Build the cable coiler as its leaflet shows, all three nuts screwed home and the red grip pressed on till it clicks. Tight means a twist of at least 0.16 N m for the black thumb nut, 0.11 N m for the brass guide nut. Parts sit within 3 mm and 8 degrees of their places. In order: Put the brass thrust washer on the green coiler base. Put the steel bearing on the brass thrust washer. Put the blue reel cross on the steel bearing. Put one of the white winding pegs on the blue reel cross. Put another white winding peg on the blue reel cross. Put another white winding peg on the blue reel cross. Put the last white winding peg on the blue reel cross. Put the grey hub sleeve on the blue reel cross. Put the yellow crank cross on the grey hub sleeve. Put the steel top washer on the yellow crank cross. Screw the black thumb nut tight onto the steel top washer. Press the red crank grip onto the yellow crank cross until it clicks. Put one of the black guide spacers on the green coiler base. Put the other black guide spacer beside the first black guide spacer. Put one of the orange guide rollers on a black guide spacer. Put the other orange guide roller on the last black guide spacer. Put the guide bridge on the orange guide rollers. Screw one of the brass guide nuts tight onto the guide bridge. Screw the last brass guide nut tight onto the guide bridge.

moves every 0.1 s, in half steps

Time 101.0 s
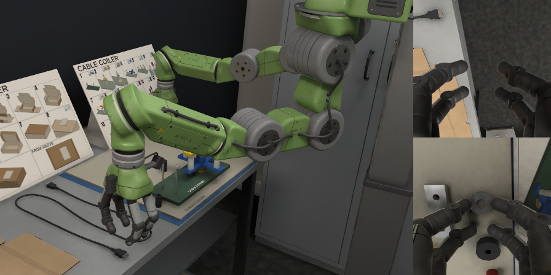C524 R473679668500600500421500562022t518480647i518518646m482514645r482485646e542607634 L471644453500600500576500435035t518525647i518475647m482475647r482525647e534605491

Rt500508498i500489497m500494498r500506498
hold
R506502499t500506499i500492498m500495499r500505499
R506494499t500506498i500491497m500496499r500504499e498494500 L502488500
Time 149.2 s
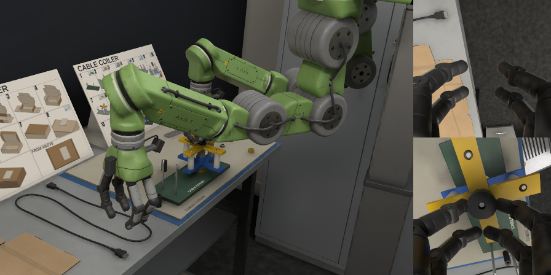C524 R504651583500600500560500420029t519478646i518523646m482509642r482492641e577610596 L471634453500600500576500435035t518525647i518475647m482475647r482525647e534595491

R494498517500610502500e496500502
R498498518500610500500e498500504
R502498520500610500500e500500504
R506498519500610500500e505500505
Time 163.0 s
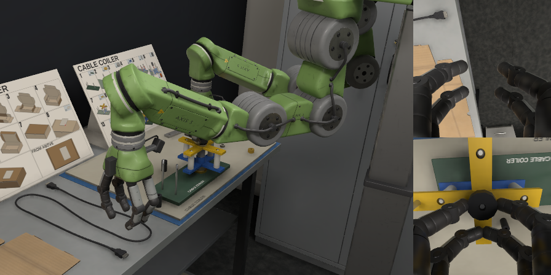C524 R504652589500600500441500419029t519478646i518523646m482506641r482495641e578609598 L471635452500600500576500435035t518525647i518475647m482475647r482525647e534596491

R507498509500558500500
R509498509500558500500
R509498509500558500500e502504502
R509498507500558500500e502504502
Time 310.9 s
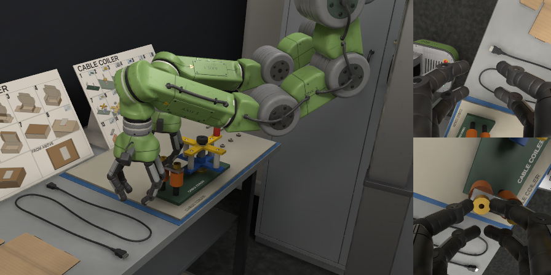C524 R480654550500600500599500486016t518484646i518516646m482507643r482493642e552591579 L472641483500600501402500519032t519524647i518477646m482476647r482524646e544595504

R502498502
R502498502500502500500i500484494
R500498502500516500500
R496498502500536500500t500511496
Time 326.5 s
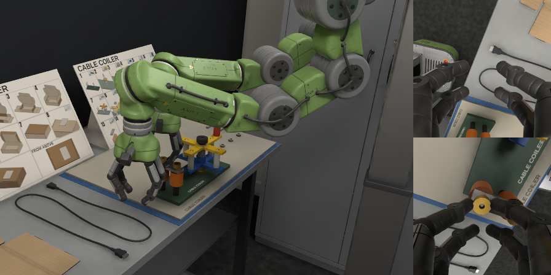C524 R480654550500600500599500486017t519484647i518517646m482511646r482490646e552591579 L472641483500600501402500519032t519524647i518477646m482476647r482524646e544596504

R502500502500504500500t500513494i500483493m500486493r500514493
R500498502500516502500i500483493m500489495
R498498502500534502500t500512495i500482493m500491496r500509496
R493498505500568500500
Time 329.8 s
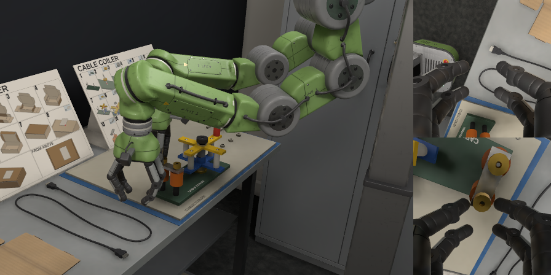C524 R476653554500600500496500400028t519478647i518522647m482521646r482479646e549592581 L472641483500600501402500519032t519524647i518477646m482476647r482524646e544596504

R506498483500388500500
R508498485500388500500
R512498486500386500500
R517498488500386500500
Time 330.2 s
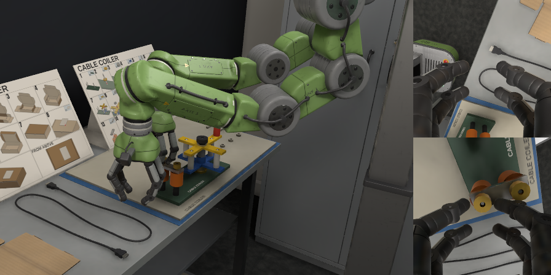C524 R478653551500600500573500432027t519478647i518522647m482521647r482479647e549590579 L472641483500600501402500519032t519524647i518477646m482476647r482524646e544596504

R519502492500388500500
R518502496500394500500
R512502499500434500500
hold
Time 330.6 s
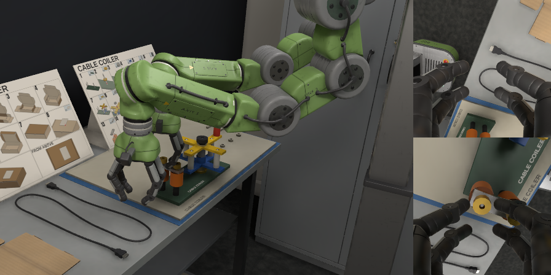C524 R480654550500600500599500487027t519479647i518522647m482521647r482479647e552591579 L472641483500600501402500519032t519524647i518477646m482476647r482524646e544596504

hold
R502498502
Rt500503500i500497500m500497500r500503500
Rt500508500i500492500m500492500r500509500
Rt500510500i500489500m500495500r500505500
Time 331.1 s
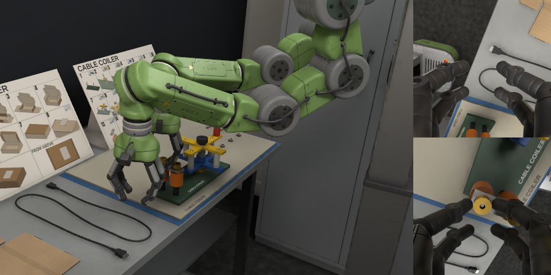C524 R480654550500600500599500486018t519483647i518518647m482517647r482483647e552591579 L472641483500600501402500519032t519524647i518477646m482476647r482524646e544596504

Rt500505500i500495500m500495500r500505500
Rt500501499m500498499r500502499
Rt500506497i500491496m500493497r500508497
Rt500510495i500485493m500487494r500513494
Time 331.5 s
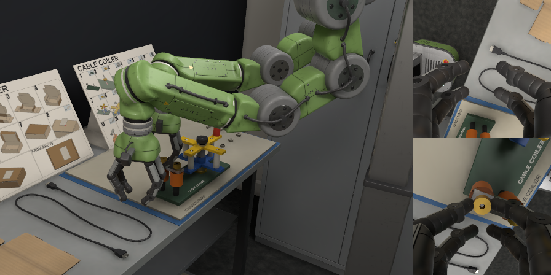C524 R480654550500600500599500486016t519484647i518516647m482511645r482489645e552591579 L472641483500600501402500519032t519524647i518477646m482476647r482524646e544596504

R502498502498502502500t500513495i500482492m500486494r500515494
R502498502498504502500r500510496
R500496502500516500500
R496498502500534500500
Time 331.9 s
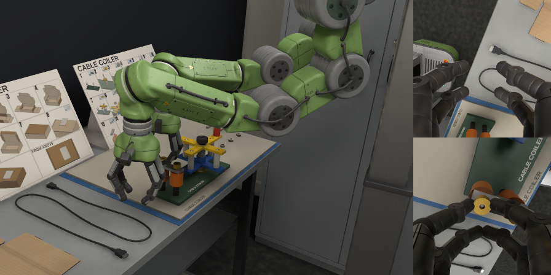C524 R480654550500600500597500477015t519485646i518516647m482506643r482494643e552591579 L472641483500600501402500519032t519524647i518477646m482476647r482524646e544596504

R493498505500568500500
R489498507500598500500
R487498512500610500500
R490496515500614500500
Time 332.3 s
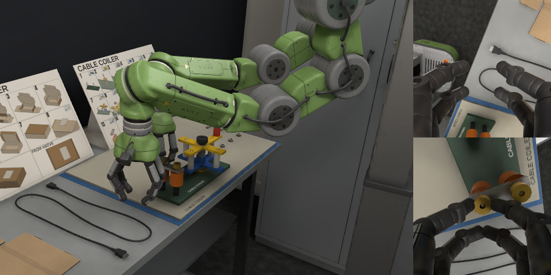C524 R477654552500600500557500418015t519485646i518516647m482506643r482494643e550591579 L472641483500600501402500519032t519524647i518477646m482476647r482524646e544596504

R494498517500614500500
R496498519500612500500
R500496518500612502500
R504498520500614502500
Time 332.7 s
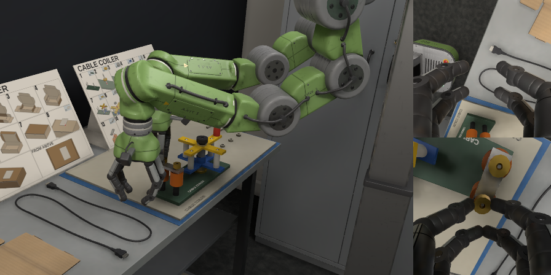C524 R477654555500600500475500403015t519485647i518516647m482506643r482494643e549592581 L472641483500600501402500519032t519524647i518477646m482476647r482524646e544596504

R508498519500614500500
R512498517500612500500
R514498514500612500500
R518498512500614500500
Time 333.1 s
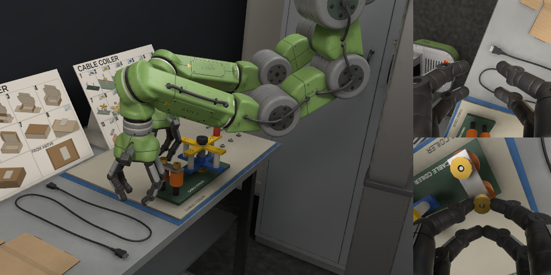C524 R479654558500600500410500456015t519485647i518516646m482506643r482494643e552595583 L472641483500600501402500519032t519524647i518477646m482476647r482524646e544596504

R519498506500614500500
R518498502500606500500
R512498503500566500500
R504498502500522502500
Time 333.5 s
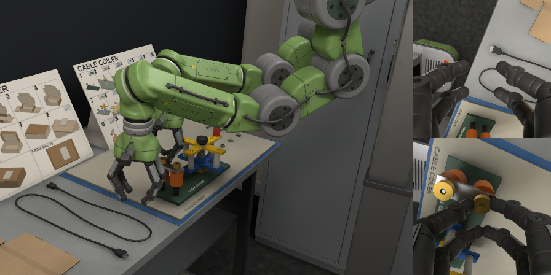C524 R482654559500600500401500516015t519485647i518516646m482506643r482494643e555598584 L472641483500600501402500519032t519524647i518477646m482476647r482524646e544596504

R502498502
R502498502500500500500
Rt500509497i500487496m500494498r500505498
Rt500503499i500496499m500498499r500502499
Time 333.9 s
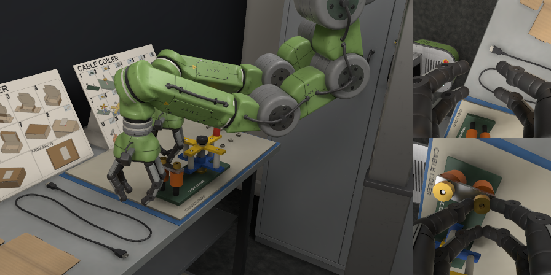C524 R482654559500600500401500517015t519484647i518516647m482506643r482494643e555598584 L472641483500600501402500519032t519524647i518477646m482476647r482524646e544596504

R500498502500496500500t500499500i500501500m500501500r500499500
R500496502500482500500t500499500i500501500m500501500r500499500
R498494502500464500500t500499500i500502500m500502500r500498500
R492494501500432500500t500498500i500503500m500502500r500498500
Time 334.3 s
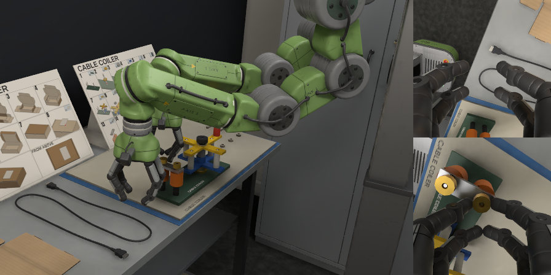C524 R481654559500600500400500496020t519482647i518518647m482508643r482492643e554597584 L472641483500600501402500519032t519524647i518477646m482476647r482524646e544596504

R486496500500402502500t500495500i500505500m500507501r500492501
R485498496500390502500t500495499m500509502r500490502
R489498491500388500500t500498499i500502499m500509502r500490502
R492498487500386500500m500507502r500493502
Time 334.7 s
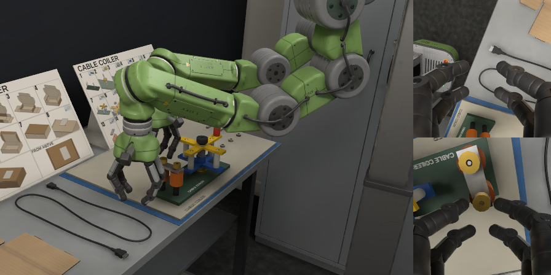C524 R477654557500600500436500423028t519477647i518522646m482517645r482482645e551594583 L472641483500600501402500519032t519524647i518477646m482476647r482524646e544596504

R494498485500386500500m500505501
R496496484500386500500m500503501r500497501
R500498484500388500500
R506500483500388500500
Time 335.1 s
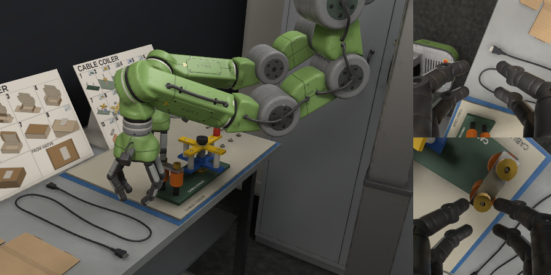C524 R476654553500600500517500401028t519478646i518522646m482521646r482479646e549591580 L472641483500600501402500519032t519524647i518477646m482476647r482524646e544596504

R510498483498386500500
R512498486498386500500i500500501
R517500488500388502500
R519500492500388502500
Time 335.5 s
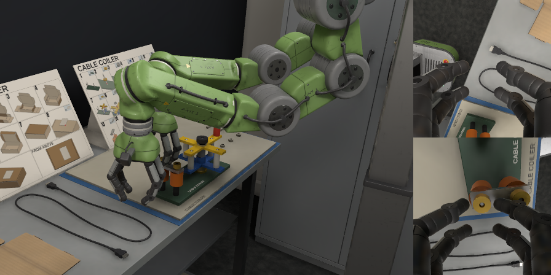C524 R479654550500600500586500449028t519478646i518522647m482521646r482479647e550591579 L472641483500600501402500519032t519524647i518477646m482476647r482524646e544596504

R518502496500394500500
R512502501500434500500
R506500501
hold
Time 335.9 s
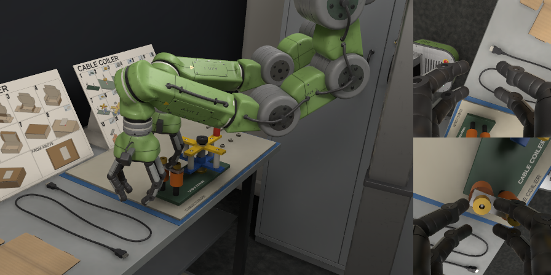C524 R480654550500600500599500486028t519478646i518522647m482521646r482479647e552591579 L472641483500600501402500519032t519524647i518477646m482476647r482524646e544596504

R502498502500500500500
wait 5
R504500502
hold
hold
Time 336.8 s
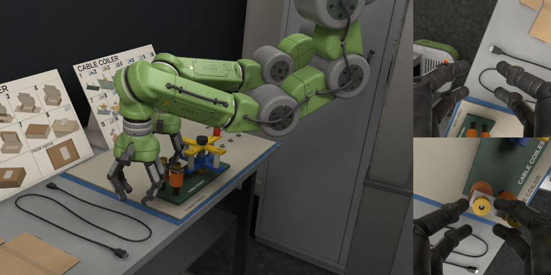C524 R480654550500600500599500487028t519478646i518522647m482521646r482479647e552591579 L472641483500600501402500519032t519524647i518477646m482476647r482524646e544596504

hold
Rt499505500i500494500m500495500r500505500
Rt499511500m500490500r500510500
R502498502i500494500m500495500r500505500
Rt500499500i500494500m500495500r500505500
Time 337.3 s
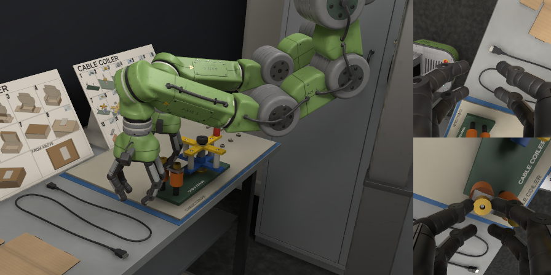C524 R480654550500600500599500487017t518485647i518518648m482514647r482485647e552591579 L472641483500600501402500519032t519524647i518477646m482476647r482524646e544596504

R504498502500502500500t500503499i500494498m500497499r500503499
Rt500507496i500488495m500491496r500509496
Rt500513495i500484493m500486494r500514494
R500498502500504500500t500514494i500483492m500487494r500513494
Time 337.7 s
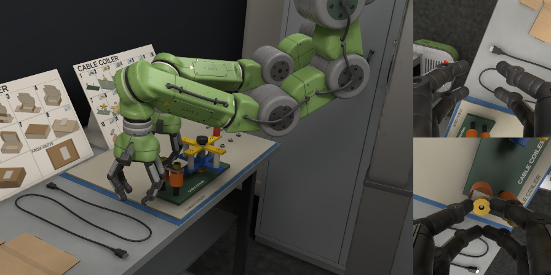C524 R480654550500600500599500485015t518484646i518515647m482506643r482494643e552591579 L472641483500600501402500519032t519524647i518477646m482476647r482524646e544596504

R498498502500516500500i500483493
R496498502500534502500
R492496503500568502500
R489496507500598500500t501512496
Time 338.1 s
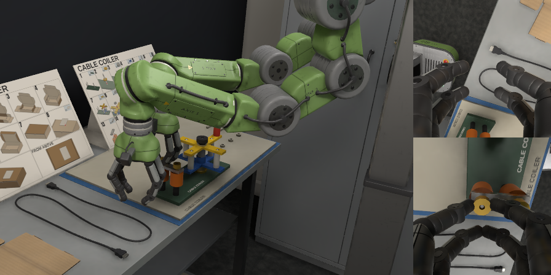C524 R479654551500600500586500449015t518485646i518516647m482506643r482494643e551591579 L472641483500600501402500519032t519524647i518477646m482476647r482524646e544596504

R487498512500610500500
R490498513500612500500
R494498517500612500500
R496498519500612502500
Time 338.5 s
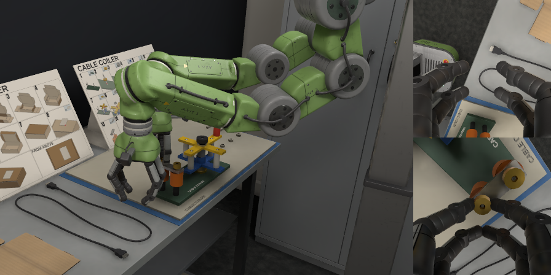C524 R477654554500600500518500402015t519485647i518516647m482506643r482494643e549591580 L472641483500600501402500519032t519524647i518477646m482476647r482524646e544596504

R500498520500614502500
R504498520500614500500
R508498519500612500500
R510498519500612500500
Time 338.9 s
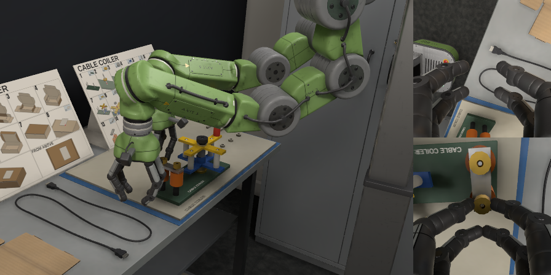C524 R478654557500600500437500422015t519485647i518516647m482506643r482494643e550593582 L472641483500600501402500519032t519524647i518477646m482476647r482524646e544596504

R514498516500612500500
R518498512500614502500
R519498508500614502500
R519498504500606500500
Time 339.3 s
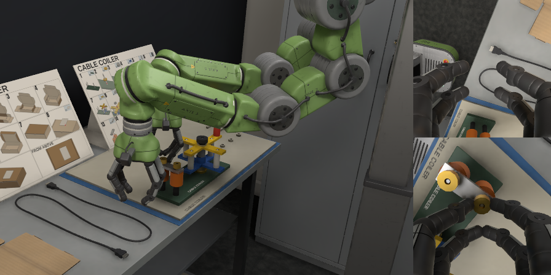C524 R481654559500600500400500496015t519485647i518516647m482506643r482494643e554597584 L472641483500600501402500519032t519524647i518477646m482476647r482524646e544596504

R512498503500566500500
R504498503500522500500
hold
hold
Rt499506498i501491497m500496499r500504499
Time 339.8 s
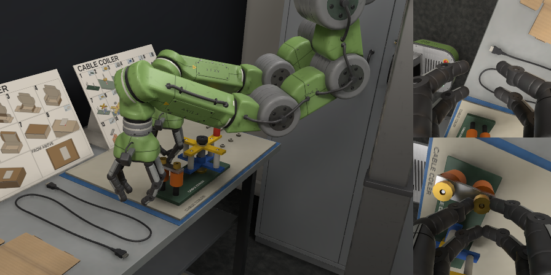C524 R482654559500600500401500516015t519485647i518516647m482506643r482494643e555598584 L472641483500600501402500519032t519524647i518477646m482476647r482524646e544596504

R502498504500496500500t500501500i500500501m500499500r500501500
R500496504500482500500t500499500i500501500m500501500r500499500
R497494504500464500500t500499500i500502500m500502500r500498500
R492494501500432500500t500498499i500502499
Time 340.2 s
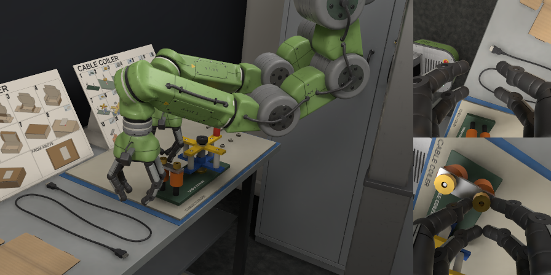C524 R481654559500600500400500495020t519482648i518518647m482508644r482492644e554597584 L472641483500600501402500519032t519524647i518477646m482476647r482524646e544596504

R488496497500400502500t500498500i500503500m500503500r500497500
R485498494500388500500t500495499i500505499m500509501r500491501
R487498490500386500500t500497500m500511502r500490502
R490498487500386500500i500502499m500510502r500491502
